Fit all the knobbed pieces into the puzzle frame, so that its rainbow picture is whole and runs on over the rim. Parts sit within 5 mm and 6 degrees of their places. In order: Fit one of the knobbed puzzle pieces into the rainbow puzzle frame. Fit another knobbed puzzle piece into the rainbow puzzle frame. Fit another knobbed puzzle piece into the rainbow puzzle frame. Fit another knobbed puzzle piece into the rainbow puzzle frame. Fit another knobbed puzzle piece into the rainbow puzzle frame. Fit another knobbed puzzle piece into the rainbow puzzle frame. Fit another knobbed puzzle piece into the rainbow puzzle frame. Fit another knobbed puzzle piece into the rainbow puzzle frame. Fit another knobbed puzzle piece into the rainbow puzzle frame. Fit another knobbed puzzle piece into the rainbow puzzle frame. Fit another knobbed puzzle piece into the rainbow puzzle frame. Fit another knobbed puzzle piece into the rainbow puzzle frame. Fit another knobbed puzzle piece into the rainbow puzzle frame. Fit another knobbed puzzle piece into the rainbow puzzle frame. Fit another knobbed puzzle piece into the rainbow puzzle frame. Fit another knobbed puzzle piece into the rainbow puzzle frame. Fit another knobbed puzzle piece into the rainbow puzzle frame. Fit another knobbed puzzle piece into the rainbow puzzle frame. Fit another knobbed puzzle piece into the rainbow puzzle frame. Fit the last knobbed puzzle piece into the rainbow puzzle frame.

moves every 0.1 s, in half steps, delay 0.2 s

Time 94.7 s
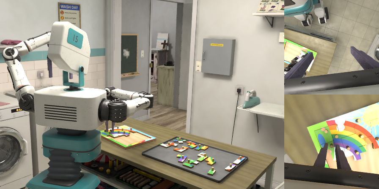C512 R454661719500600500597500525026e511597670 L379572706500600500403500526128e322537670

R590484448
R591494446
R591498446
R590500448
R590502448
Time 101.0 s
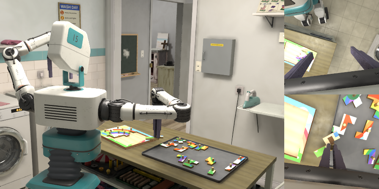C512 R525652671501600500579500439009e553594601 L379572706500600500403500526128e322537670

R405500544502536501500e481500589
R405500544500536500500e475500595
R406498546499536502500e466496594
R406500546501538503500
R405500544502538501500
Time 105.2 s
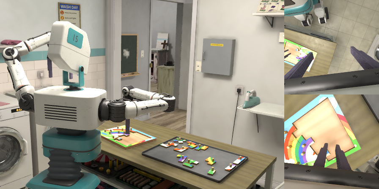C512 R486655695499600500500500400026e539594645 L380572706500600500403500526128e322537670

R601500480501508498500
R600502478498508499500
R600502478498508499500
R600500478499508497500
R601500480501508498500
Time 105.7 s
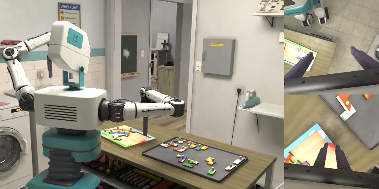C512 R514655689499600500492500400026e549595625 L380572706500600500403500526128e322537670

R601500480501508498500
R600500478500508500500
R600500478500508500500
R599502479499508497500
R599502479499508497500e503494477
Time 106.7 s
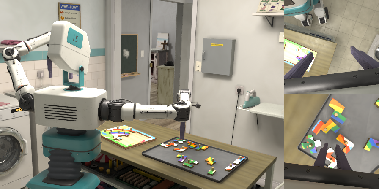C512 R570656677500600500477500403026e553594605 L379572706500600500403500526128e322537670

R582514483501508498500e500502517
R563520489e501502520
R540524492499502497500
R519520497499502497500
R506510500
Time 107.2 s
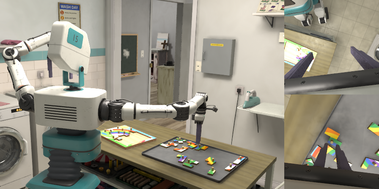C512 R591659673499600500472500404026e553595608 L380572706500600500403500526128e322537670

hold
hold
R498516499
R499530497
R500528500
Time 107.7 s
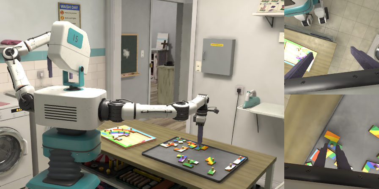C512 R593661672500600500471500404026e552595609 L379572706500600500403500526128e322537670

R500516500
hold
hold
R500500500502500501474
hold
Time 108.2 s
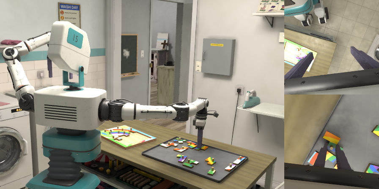C512 R593667672500600500471500404026e552596609 L380572706500600500403500526128e322537670

hold
hold
hold
hold
R500496500
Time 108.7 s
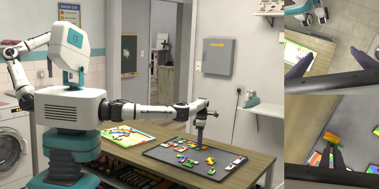C512 R593667672500600500471500404010e552596608 L380572706500600500403500526128e322537670

R500474500
R494450504500498500500
R468440515498488499500
R439442529498478499500
R417460540500470500500
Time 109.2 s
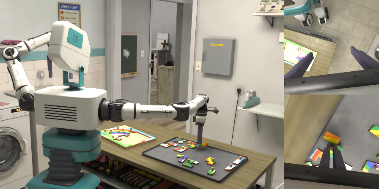C512 R591659673500600501473501404009e552595608 L380572706500600500403500526128e322537670

R405482544499466502500
R401494547499464502500
R401500548499464502500
R399500548499464502500e495496533
R400500546499464502500e494494536 Le497498501
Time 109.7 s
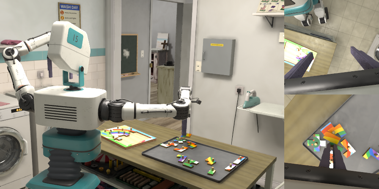C512 R567652684501600500503500400009e552594610 L380572706500600500403500526128e322537670

R401500547501462503500e490498541
R401500548501462503500e488502551
R401500548500464500500e484498556
R401500547500464500500
R401500547501464503500
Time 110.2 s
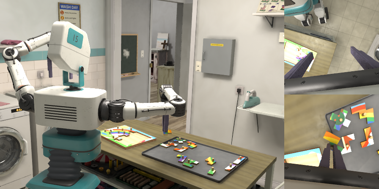C512 R540652697500600500537500407009e550593622 L380572706500600500403500526128e322537670

R400500546501464503500
R401500547500464500500
R401500547500464500500
R401502547500464500500
R403506547502464501500
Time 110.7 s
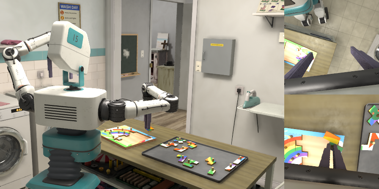C512 R512652710501600500567499426009e543593640 L380572706500600500403500526128e322537670

R412512542502468501500
R426516535502474501500
R451520526502482501500
R472522515502490501500
R487516506
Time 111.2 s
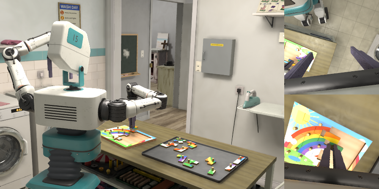C512 R489655721501600500586500449009e529594657 L379572706500600500403500526128e322537670

R497506501500498500500
R500500500
hold
R500502500
R501518498500502500500
R501534496
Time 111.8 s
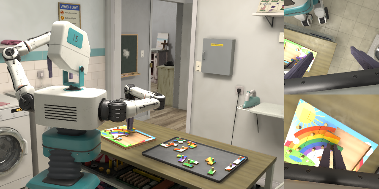C512 R486658722500600500588500452009e527596659 L380572706500600500403500526128e322537670

R503532499
R502522501
R500516500
R497514501
hold
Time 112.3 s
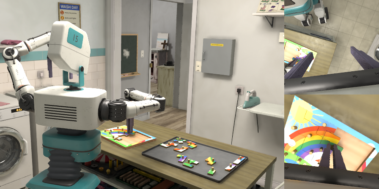C512 R487664722500600500587500451009e527599659 L380572706500600500403500526128e322537670

R500502500
hold
hold
R500502500500500500517
hold
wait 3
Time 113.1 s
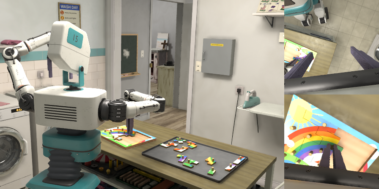C512 R486666722500600500587500451009e527599659 L380572706500600500403500526128e322537670

hold
R500486500e503484499
R503462499e502474501
R523450490
R557456476
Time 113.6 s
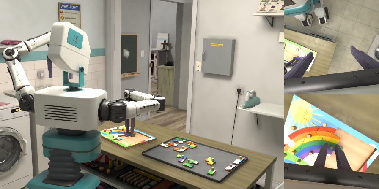C512 R486664722500600500587500451026e527598659 L380572706500600500403500526128e322537670

R585472465
R596484461
R596492459500498500500
R596498459
R596502459
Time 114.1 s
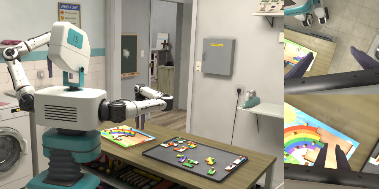C512 R505655714500600501587500451026e537594648 L380572706500600500403500526128e322537670

R596502459498498499500
R596500461
R596500461
R596500459
R596502459500498500500
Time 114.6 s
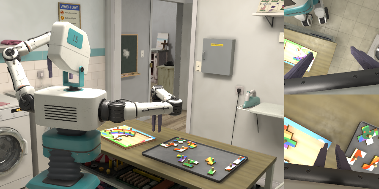C512 R532655703500600500588500453026e547595631 L380572706500600500403500526128e322537670

R596502459
R596502459e510494463
R596502461e508494469
R596504461e505498476
R590508463498498499500e503500482
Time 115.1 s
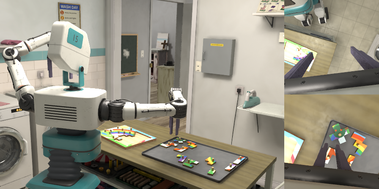C512 R559655692499600500589501454026e551594618 L380572706500600500403500526128e322537670

R580514467
R560518474
R537524483501500498500
R520520493
hold
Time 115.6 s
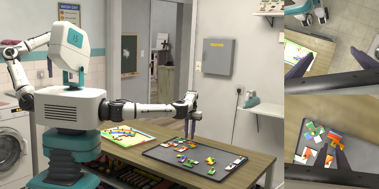C512 R579659683499600500589501454026e552595614 L380572706500600500403500526128e322537670

R500502500
hold
hold
R498516499
R499532497
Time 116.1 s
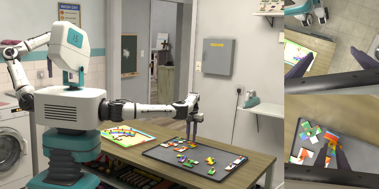C512 R581661683500600500589500454026e552595613 L379572706500600500403500526128e322537670

R501528498
R500516500
hold
hold
R500500500500500500474
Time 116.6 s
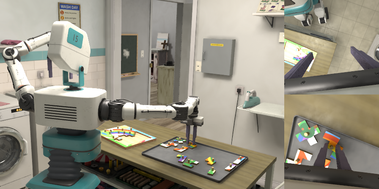C512 R581667682500600500589500454026e552597613 L380572706500600500403500526128e322537670

hold
hold
hold
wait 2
R500496500
R500474500
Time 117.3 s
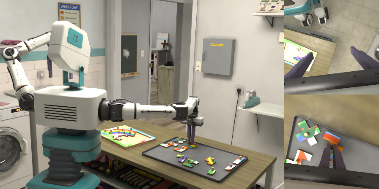C512 R581667682500600500589500454009e552597613 L380572706500600500403500526128e322537670

R495450502
R468440515
R439442529
R415460539498502499500
R403482543
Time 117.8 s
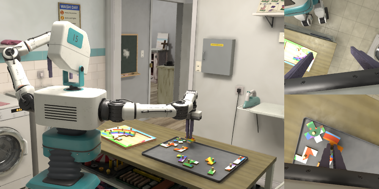C512 R576656684500600500589500454009e552595613 L380572706500600500403500526128e322537670

R400494546499502502500
R400498546501502503500e491494537 Le501500498
R400500546
R400500546500502500500
R399500548500504500500
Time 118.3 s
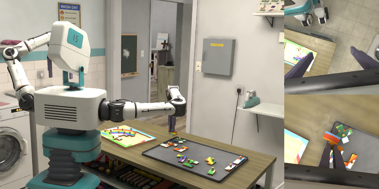C512 R550652697500600500588500453009e550593621 L380572706500600500403500526128e322537670

R401500548
R401500547501502503500
R400502544
R400504546500502500500
R401506547500502500500
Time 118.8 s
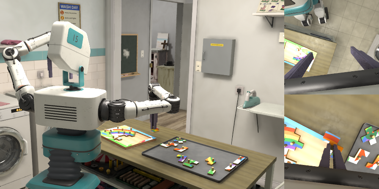C512 R522652709500600500587500451009e544593636 L380572706500600500403500526128e322537670

R413510540500502500500e459498555
R426516533502502501500e462498545
R449520525
R471524514
R489514506
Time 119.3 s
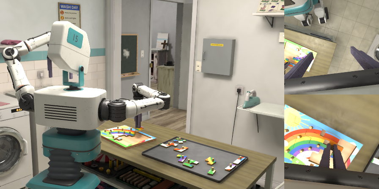C512 R498655720500600500586500449009e533593653 L379572706500600500403500526128e322536670

R497504501
hold
R500500500
R500502500
R500518500
R501532498500502500500
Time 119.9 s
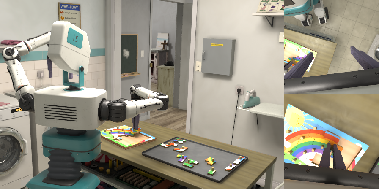C512 R496658721500600500586500449009e531595655 L380572706500600500403500526128e322537670

R501532498
R502524501
R500518500
R499514502
hold
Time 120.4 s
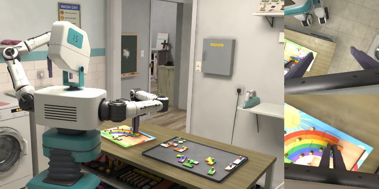C512 R496665721500600500586500448009e531598655 L380572706500600500403500526128e322537670

hold
hold
R500502500500500500517
hold
hold
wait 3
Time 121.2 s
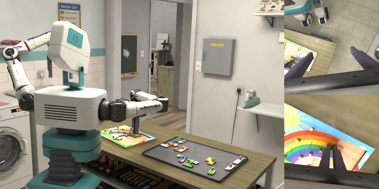C512 R496666721500600500586500448018e531598655 L380572706500600500403500526128e322537670

R501486498
R501464498
R519452486500498500500
R548456461
R570468444500498500500
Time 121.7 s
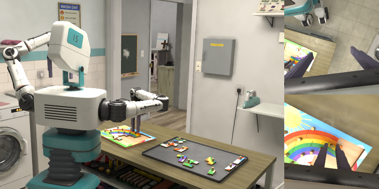C512 R496661721500600500586500448026e531597655 L379572706500600500403500526128e322537670

R577484436
R579494437498496499500
R579498437
R579500437499496502500
R580502435
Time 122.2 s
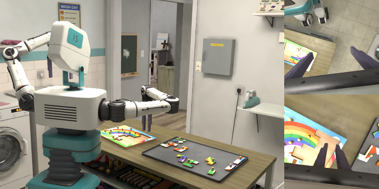C512 R516655705500600500587500451026e544594638 L380572706500600500403500526128e322537670

R580504435498498499500
R577506436498496499500
R573508441
R567514447498498499500
R551520460
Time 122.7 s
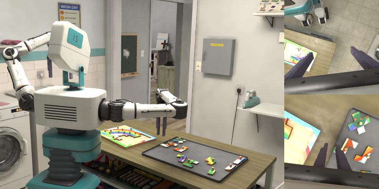C512 R538656688500600500589500453026e551595616 L379572706500600500403500526128e322537670

R531524476
R516520487
hold
hold
hold
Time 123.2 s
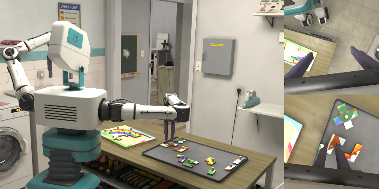C512 R548661680500600500589500454026e553596605 L380572706500600500403500526128e322537670

R500516500500498500500
R498530499
R499528497
R500516500
R500506500
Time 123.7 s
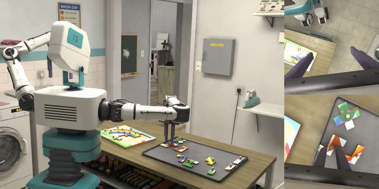C512 R547665680500600500589500455026e553596605 L380572706500600500403500526128e322537670

hold
R500500500502500501474
hold
R500500500500500500500
hold
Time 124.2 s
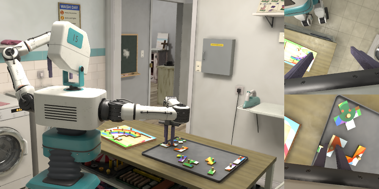C512 R548666680500600500589500455026e553597605 L380572706500600500403500526128e322537670

hold
hold
hold
hold
R500496500
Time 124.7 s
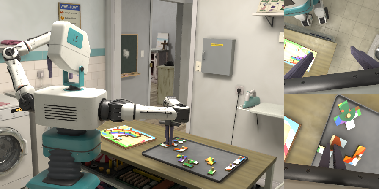C512 R547667680500600500589500455010e553597605 L380572706500600500403500526128e322537670

R500476500
R497452501500498500500
R480440507500488500500
R460442514500478500500e500484522
R448460518498470499500e497486529 Le497498501
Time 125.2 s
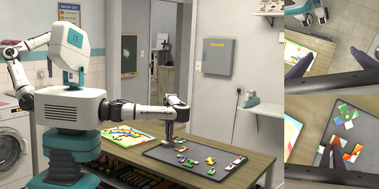C512 R547659680500600500590500456009e553596605 L380572706500600500403500526128e322537670

R442480520498466499500e499494534
R440494521500464500500e497500533
R440498521499464502500e497500533
R441500519499464502500e496500537
R440502521500464500500e494500536
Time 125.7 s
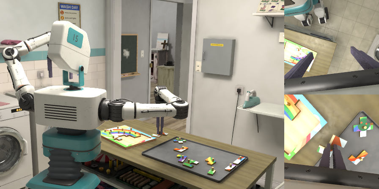C512 R532652685500600500599500486009e552594612 L380572706500600500403500526128e322536670

R440500521502466501500e491500539
R440500521501466503500e490500541
R440500521499464502500e489500543
R440500521500464500500e483498543
R438500520502464501500
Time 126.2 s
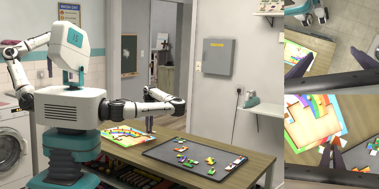C512 R515652691500600500598500519009e550594623 L380572706500600500403500526128e322536670

R438500520502466501500
R440500521500466500500
R440500521500464500500
R441500519499464502500
R441500519499466502500
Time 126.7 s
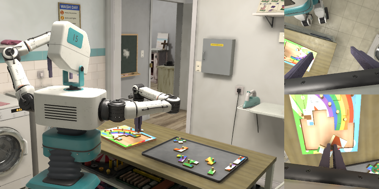C512 R498652696500600500586500551009e545593636 L380572706500600500403500526128e322536670

R440502521502464501500
R442506522502464501500
R447510520500470500500
R455516516500474500500
R468522511502480501500
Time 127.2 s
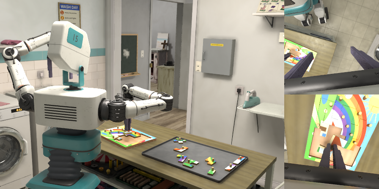C512 R482653702500600500564500577009e537594649 L379572706500600500403500526128e322536670

R481524505502488501500
R490516503
R497504501
R500500500500500500500
hold
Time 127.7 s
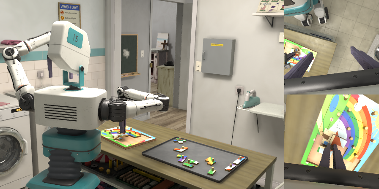C512 R475658704500600500553500585009e532596654 L380572706500600500403500526128e322536670

R502502501
R503516499
R504530500
R503530499
R503524499
R500518500
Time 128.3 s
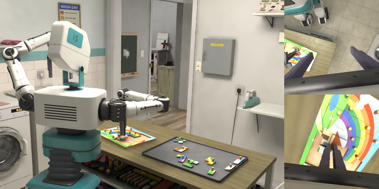C512 R476662704500600500553500585009e532598654 L380572706500600500403500526128e322536670

R497514501
hold
hold
R500500500500500500517
hold
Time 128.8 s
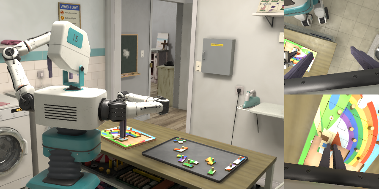C512 R476666704500600500553500585009e532600654 L380572706500600500403500526128e322536670

hold
hold
R500496500
R502476501e503484499
R509456495e506472496
R533454472
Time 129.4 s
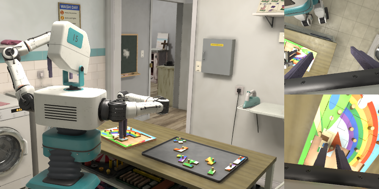C512 R476665704500600500553500585026e532600654 L380572706500600500403500526128e322536670

R560462448
R573476437500502500500
R577490432
R579498433498502499500
R579500433498502499500
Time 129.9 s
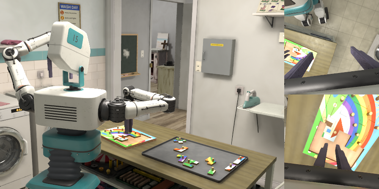C512 R487655695500600501554499584026e541595642 L380572706500600500403500526128e322537670

R579502433498502499500
R579502433498504499500
R577500432
R577500432498502499500
R579500433498502499500
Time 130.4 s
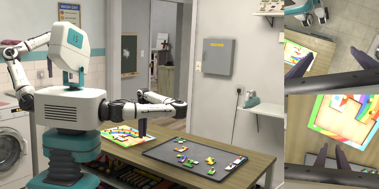C512 R509655676500600501556499583026e552595614 L380572706500600500403500526128e322537670

R578500434
R578502434498502499500
R579502433498504499500
R579500433
R578500434500502500500e473498422
